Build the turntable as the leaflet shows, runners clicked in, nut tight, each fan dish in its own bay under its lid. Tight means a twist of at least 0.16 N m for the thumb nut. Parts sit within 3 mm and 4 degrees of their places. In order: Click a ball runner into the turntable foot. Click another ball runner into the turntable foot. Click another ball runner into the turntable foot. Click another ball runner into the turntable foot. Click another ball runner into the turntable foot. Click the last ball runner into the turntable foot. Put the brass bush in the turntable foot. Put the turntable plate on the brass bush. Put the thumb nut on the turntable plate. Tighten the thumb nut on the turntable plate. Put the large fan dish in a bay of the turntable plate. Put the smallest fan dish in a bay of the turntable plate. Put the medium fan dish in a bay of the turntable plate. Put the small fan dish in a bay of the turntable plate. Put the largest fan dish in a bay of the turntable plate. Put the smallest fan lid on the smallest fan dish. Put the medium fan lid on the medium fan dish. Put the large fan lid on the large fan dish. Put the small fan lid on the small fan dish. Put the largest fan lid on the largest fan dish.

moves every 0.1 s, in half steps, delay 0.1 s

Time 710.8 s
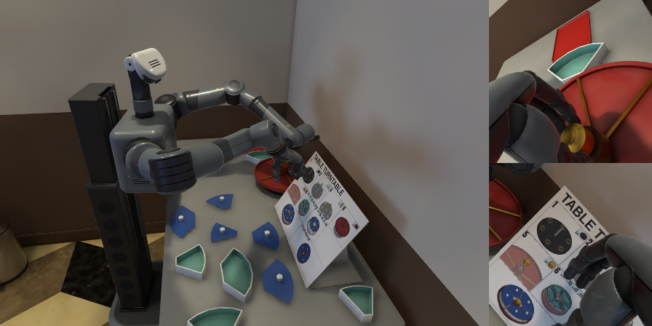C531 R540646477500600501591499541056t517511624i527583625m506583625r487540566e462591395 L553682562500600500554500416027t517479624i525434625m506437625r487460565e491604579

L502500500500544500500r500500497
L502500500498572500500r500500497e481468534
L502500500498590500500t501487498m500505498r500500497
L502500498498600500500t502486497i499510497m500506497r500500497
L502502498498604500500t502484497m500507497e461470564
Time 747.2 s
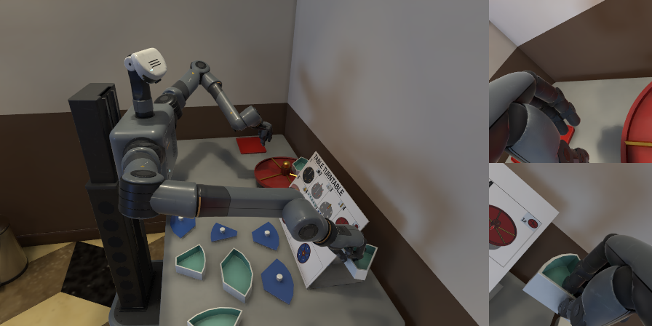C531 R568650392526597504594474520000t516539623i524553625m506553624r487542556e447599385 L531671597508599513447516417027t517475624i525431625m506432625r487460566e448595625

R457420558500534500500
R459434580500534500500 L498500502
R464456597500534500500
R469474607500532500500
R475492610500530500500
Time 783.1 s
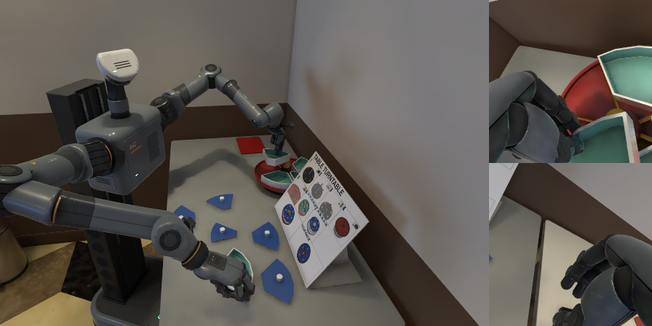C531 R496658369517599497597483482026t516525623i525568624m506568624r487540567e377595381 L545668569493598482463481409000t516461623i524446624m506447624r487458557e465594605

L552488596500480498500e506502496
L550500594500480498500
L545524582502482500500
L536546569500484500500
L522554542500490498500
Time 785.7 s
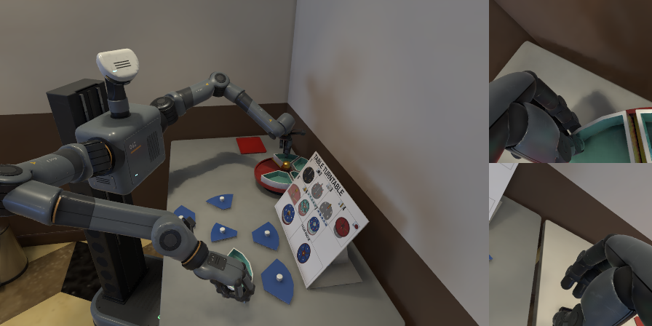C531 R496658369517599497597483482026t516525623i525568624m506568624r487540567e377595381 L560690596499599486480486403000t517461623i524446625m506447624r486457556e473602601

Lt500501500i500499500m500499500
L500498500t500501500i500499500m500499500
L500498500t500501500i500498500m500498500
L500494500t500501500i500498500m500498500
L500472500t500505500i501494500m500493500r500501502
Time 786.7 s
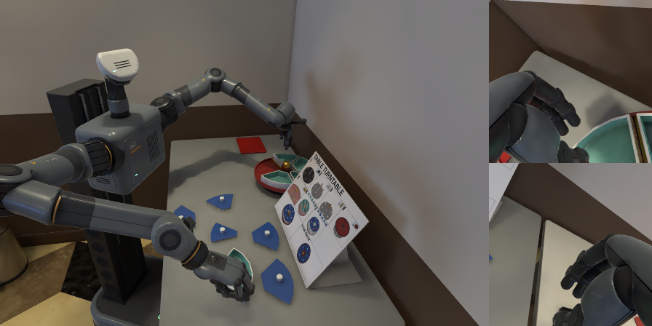C531 R496658369517599497597483482026t516525623i525568624m506568624r487540567e377595381 L558673591499599485477486404027t517475623i525432625m506432624r487460563e469598603

L469480398498514502500e501480490
L467498394498516502500e507488487
L465510397498516502500e515494483
L467516396498516502500e518496478
L467516396496516502500e524496472
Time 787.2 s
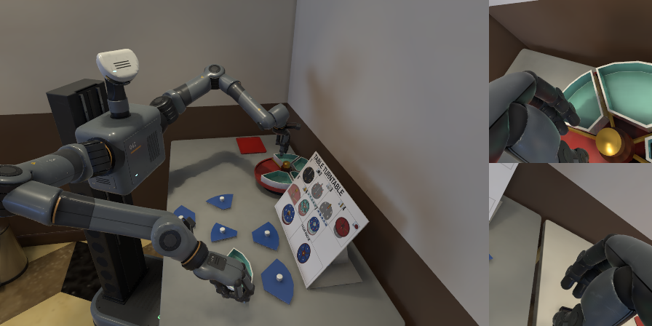C531 R496659369517599497597483482026t516525623i525568624m506568624r487540567e377595381 L549670564496599484464484408027t517475623i525432625m506432624r487460566e469594601

L467516398496516502500e526498470
L467516398496516502500e527498466
L465518399498514502500e530498457
L467518396498514502500e530498453
L467518396498516502500e532502449
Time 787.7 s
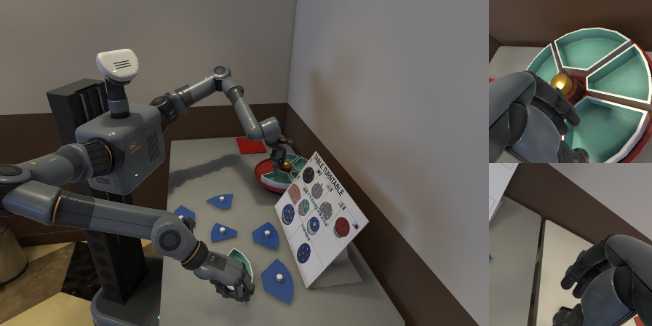C531 R496659369517599497597483482026t516525623i525568624m506568624r487540567e377595381 L539675536492598484452482414027t517475623i525432625m506432624r487460566e476593592

L467518396496516502500e531502445
L467516398496516502500
L467516398498516500500
L465518399498516502500
L467516396498514502500e524510426
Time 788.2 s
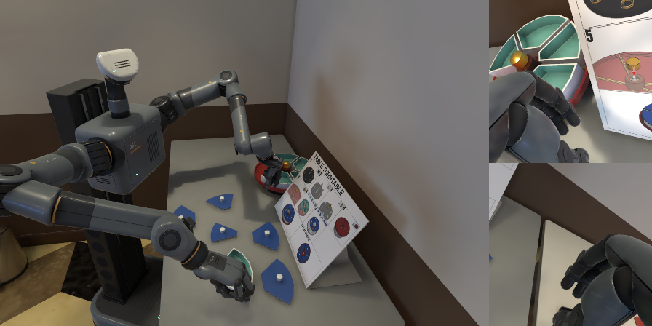C531 R496658369517599497597483482026t516525623i525568624m506568624r487540567e377595381 L530679508488598483440480423027t517475623i525432625m506432624r487460566e484594577

L467516396498514502500e520510424
L467516396496516502500e515512422
L467518398496516502500e511516423
L467518398498516500500e507520421
L467516396498516500500e503522417
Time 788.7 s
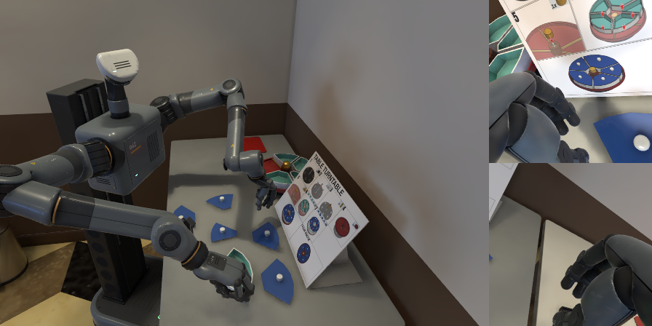C531 R496658369517599497597483482026t516525623i525568624m506568624r487540567e377595381 L521684480483597484430477432027t517475623i525432625m506432625r487460566e489598556

L467516398498514502500e497522420
L467518398498514502500e491524416
L465518397498516502500
L467516398496516502500
L467516400496514500500
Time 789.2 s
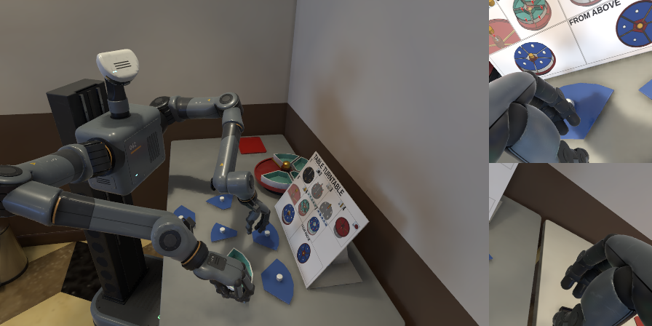C531 R496659369517599497597483482026t516525623i525568624m506568624r487540567e377596381 L512689453479597486422475443027t517475623i525432625m506432624r487460566e488604533

L470516406498514500500
L478520430498510500500e470524436
L488524457498506500500
L496516482
hold
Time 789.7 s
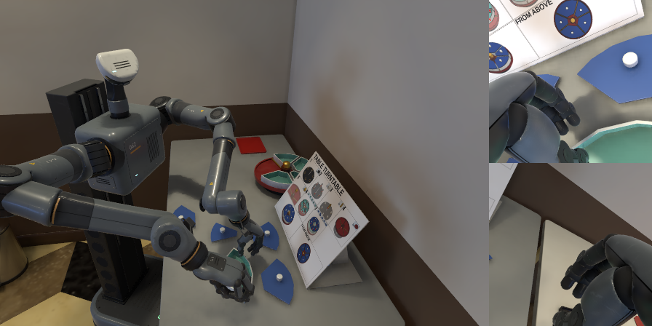C531 R496659368517599497597483482026t516525623i525568624m506568624r487540567e377595381 L505694434477596487417473451027t517475623i525432625m506432624r487460566e481612515

hold
hold
hold
hold
L500510500t500495500i500505500m500505500
L500522500500502498500
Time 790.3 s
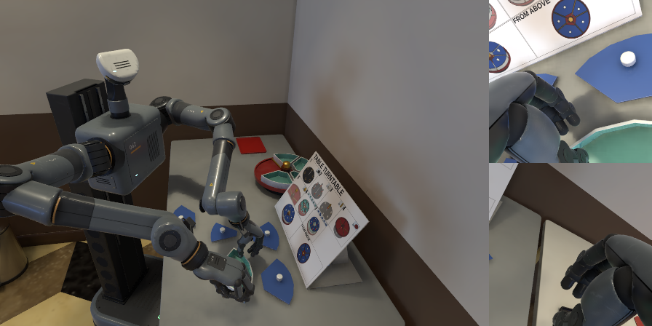C531 R496659369517599497597483482026t516525623i525568624m506568624r487540567e377595381 L506695434477596487417473451027t517475623i525432625m506432624r487460566e481613514

L500530500t500495500i499506500m500505500
L500530500t500496500i499506500m500505500
L500526500t500496500i499506500m500505500
L500516500t500496500i499506500m500505500
Lt500496500i499506500m500505500
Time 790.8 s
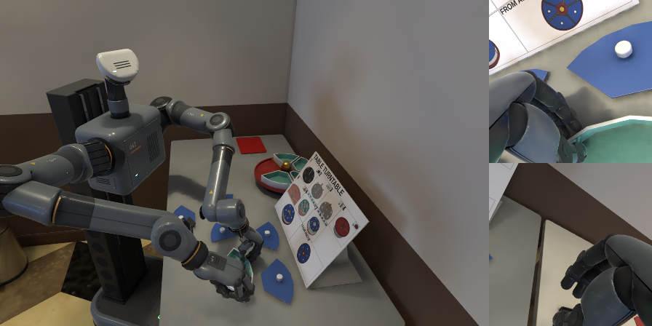C531 R496659369517599497597483482026t516525623i525568624m506568624r487540567e377595381 L506702433478597487417474451010t517467624i525441625m506441625r487460566e480617513

L498502502t500496500i499506500m500505500
Lt500496500i500505499m500505500
Li500502499m500505500
Lt501487496i499508497m500506497r500500499
Lt503473488i499515494m500511493r500500497
Lt505463480i498520491m500516489
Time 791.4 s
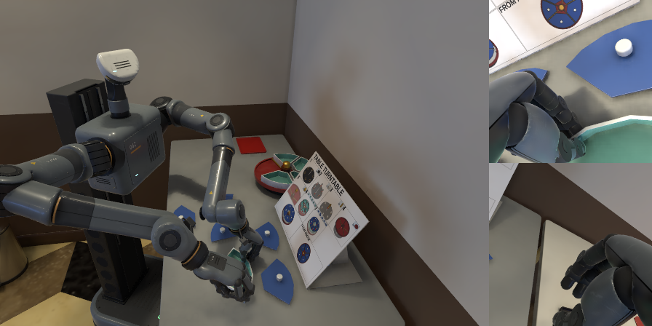C531 R496658369517599497597483482026t516525623i525568624m506568624r487540567e377595381 L506702434478597487417474451001t517464624i524446625m506447625r487460566e480618513

Lr500500497
Lt506464481i498521490m500517490r500500497
L500494500r500500497
L500474504500504500500r500500497
L503450510498510500500
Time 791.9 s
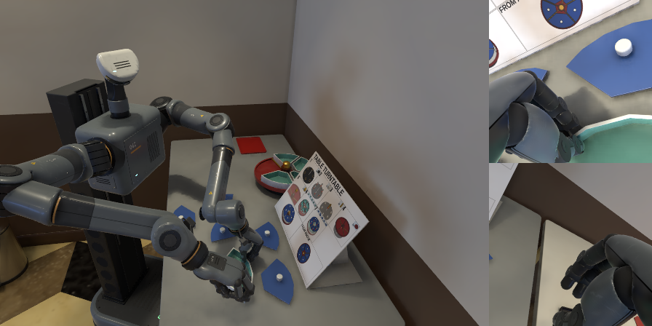C531 R496659369517599497597483482026t516525623i525568624m506568624r487540567e377595381 L505702434478597487416474451000t516462623i524447625m506447624r487460561e480618513

L507440532498526500500r500499497
L509442555498546502500e535440579
L508460572498560502500e534444595
R502498504 L509474580498564502500t506464480m500516491r500499499e525442600
L509482582498566502500e519458605
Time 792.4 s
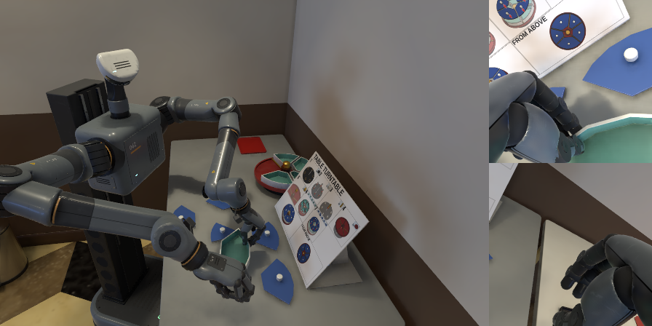C531 R496659369517599498597483482026t516525623i525568624m506568624r487540567e377595381 L507690444475597494405475480000t517462623i524447625m506448624r487459558e487605529

L509484578496566502500
R496500498 L507486578498568502500e510498612
L507484578498568502500e499494606
L507484580498568504500e490490599
L507482578498566504500e484488590
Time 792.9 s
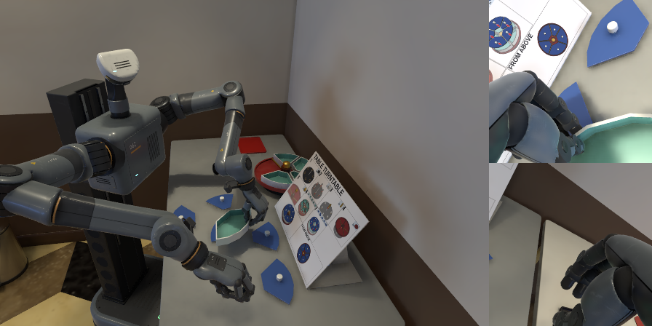C531 R496659369517599498597483482026t516525623i525568624m506568624r487540567e377595381 L509686466476597509412475540000t517462623i524447625m506448624r487458557e490599557

R500500500 L507484580498566504500e477486586
L507486580498568504500e474488576
L507484578500566502500
L507484580500568502500
L507484580500568504500
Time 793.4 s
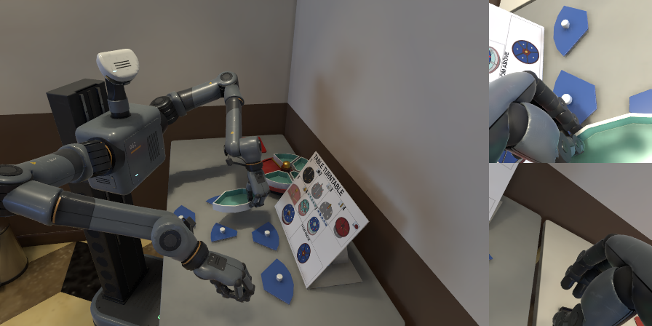C531 R496659369517599497597483482026t516525623i525568624m506568624r487540567e377595381 L512682488485597520451475584000t517462623i524447625m506448624r487458557e484596580

L507484580500568504500
L505484580502568504500
L505484580502568504500
L507484580503568506500
L507482582503568506500e486502519
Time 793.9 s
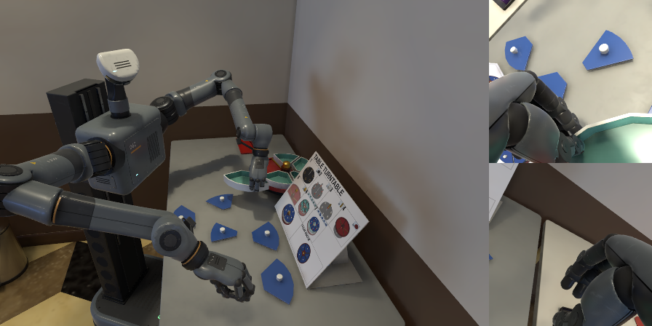C531 R496659369517599497597483482026t516525623i525568624m506568624r487540567e377595381 L514678510500597525510475596000t517462623i524447625m506448624r487458557e477598594

L507482582502568504500e485498517
L505482580502568504500e487500515
L505484582504568504500e489500513
L505484582504568502500e489500513
L507482582504568502500e487498513
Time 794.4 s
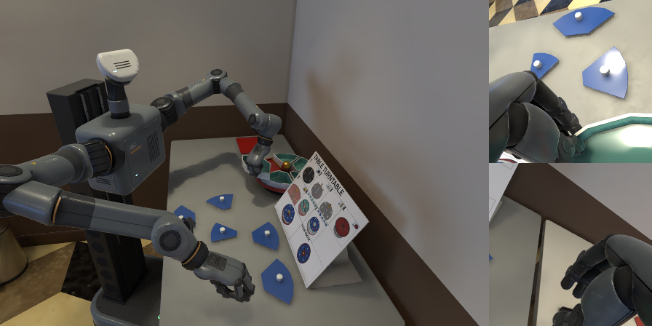C531 R496659369517599497597483482026t516525623i525568624m506568624r487540567e377595381 L516674531514597522565474572000t517462623i524447625m506448624r487458557e472598600

L507482584504566502500
L507484584504566502500
L507488582504566502500
L506502574504562502500
L506520566504554502500
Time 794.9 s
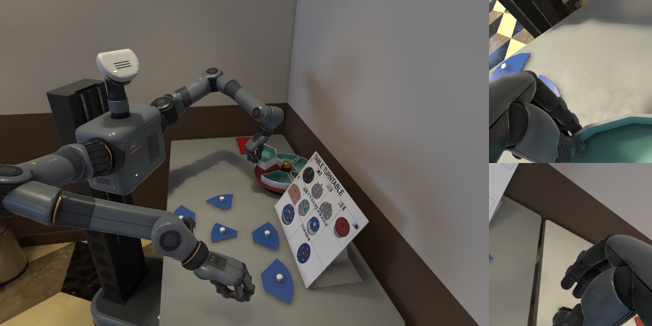C531 R496659369517599497597483482026t516525623i525568624m506568624r487540567e377595381 L519671553525596510594474521000t517462623i524447625m506448624r487458557e466598606

L504536542504534500500
L502538520504516500500
L501524506
hold
hold
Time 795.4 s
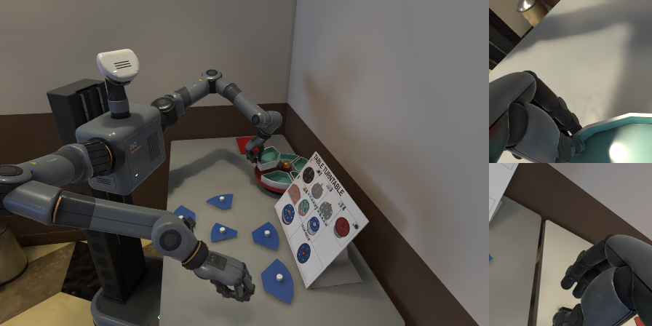C531 R496659369517599497597483482026t516525623i525568624m506568624r487540567e377595381 L520679563526596505596474493000t517462623i524447625m506448624r487458557e465601607

L498498500
hold
hold
L498516498502500502500
L496532496504500504500e515504489
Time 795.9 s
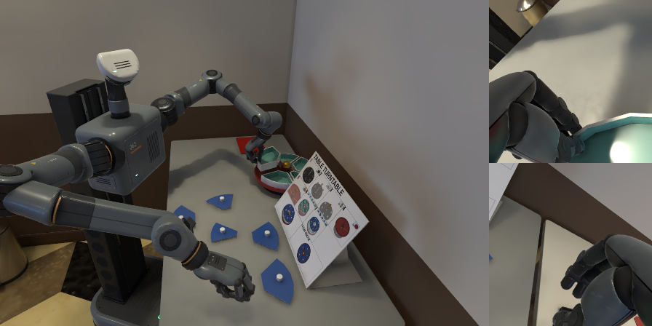C531 R496659369517599497597483482026t516525623i525568624m506568624r487540567e377595381 L520679563526596505596474493000t517462623i524447625m506448624r487458557e465601607

L496542498
L500540500
L498534500
L500520500
L498510500
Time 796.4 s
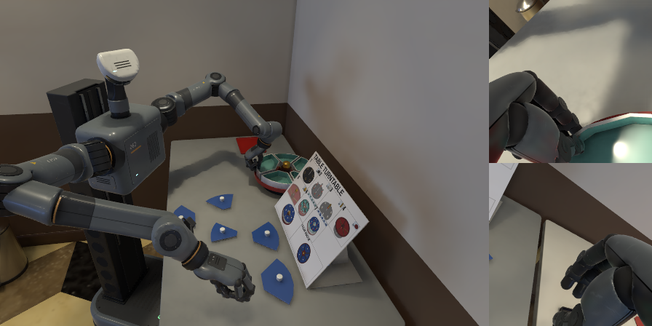C531 R496659369517599497597483482026t516525623i525568624m506568624r487540567e377595381 L519690563524597507597476493000t517462623i524447625m506448624r487458557e469603605

hold
Li498522489m500515491r500499499
hold
L500502500500500500500t504472487i499517493m500511494
Lt501490497i500506498m500504498r500501500
L500500500t500501500i500499500m500499500r500501501
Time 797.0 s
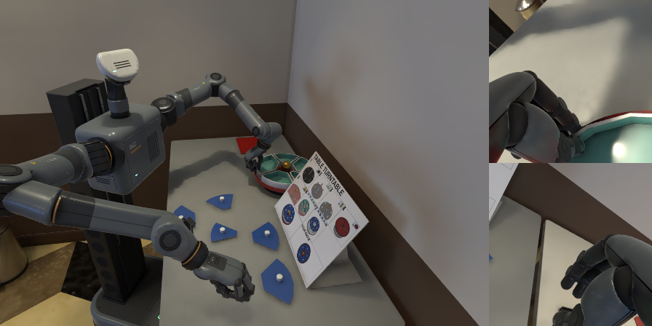C531 R496659369517599497597483482026t516525623i525568624m506568624r487540567e377595381 L519690563524597507597476493000t517463623i524447625m506448624r486457556e469604605

Li500498500
Lt500501500i500498500m500498500
L500498500t500501500i500498500m500498500
L500494500t500505499i501493499m500493500r500500501
L500474500t500511499i501488499m500488500r500501505
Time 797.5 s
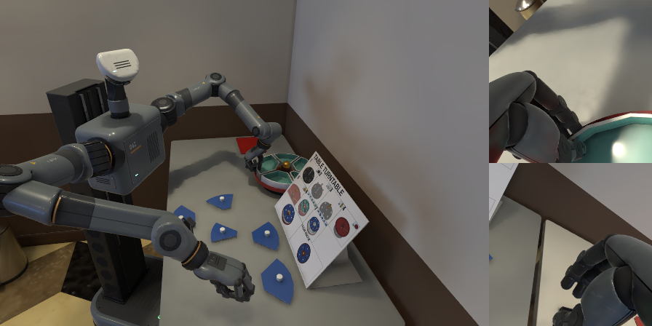C531 R496659369517599497597483482026t516525623i525568624m506568624r487540567e377595381 L519690563524597507597476493005t517466624i524444625m506445624r487458557e469604605

L500454496500498500500t500515500i501484500m500484501r500501505
L492444479500492502500t500513500i501486500m500486500r500501506
L482450457498484504500t500507500m500491500r500501505
L474472430498476504500t500502500e515490483
L468498412499468506500r500500502e526492472
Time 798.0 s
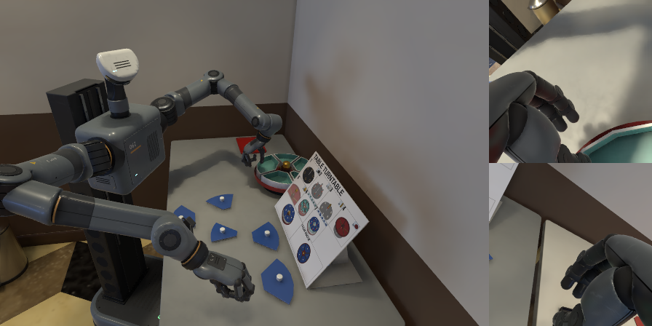C531 R496658369517599497597483482026t516525623i525568624m506568624r487540567e377595381 L517679556522597508597477501039t517481623i526426625m506426624r487460565e468601605

L464512405497466508500
L464516403495464508500
L462518403495464506500
L462518405495464506500
L462518403495464506500e526510470
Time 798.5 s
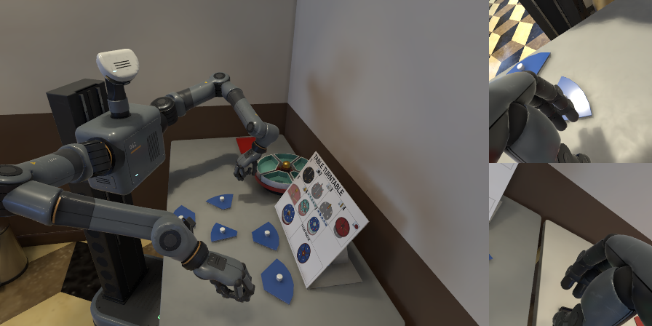C531 R496659369517599497597483482026t516525623i525568624m506568624r487540567e377595381 L506682531513599511593484533040t517481623i526425625m506425624r487460566e475602598

L464518405494464504500e523504468
L464520403492464505500e522508470
L464518403492464505500e521508468
L462518405492466503500e521508466
L462518405492466503500e521508464
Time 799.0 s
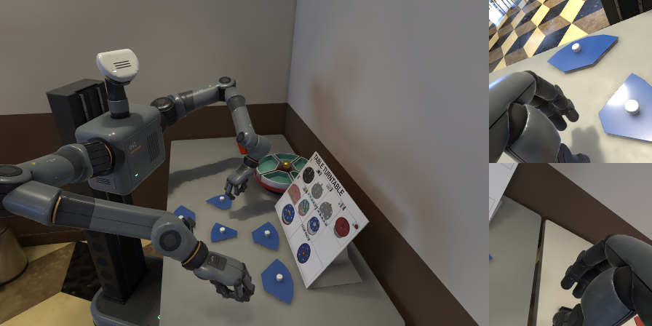C531 R496659369517599497597483482026t516525623i525568624m506568624r487540567e377595381 L496687505505599509578491562040t517481623i526425625m506425624r487460566e482604589

L462520403490464503500e521508460
L462520405490464503500e519502458
L464518407492464501500
L467516415492468501500
L474522436492476501500
